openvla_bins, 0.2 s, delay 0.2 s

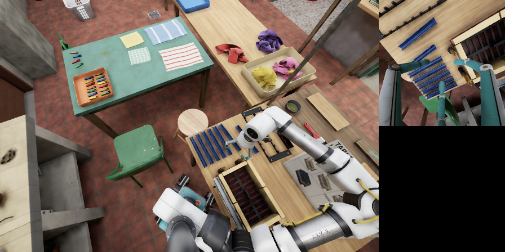R 255 120 829, 2 39 92, -57 76 -31, 73, tips 0 -43 200, 37 21 199, -37 22 199. Base. Camera 971, 0 -41 -91

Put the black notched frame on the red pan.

153 115 138 127 105 78 182 128 119 128 136 133 128 120 132 128 128 128 128
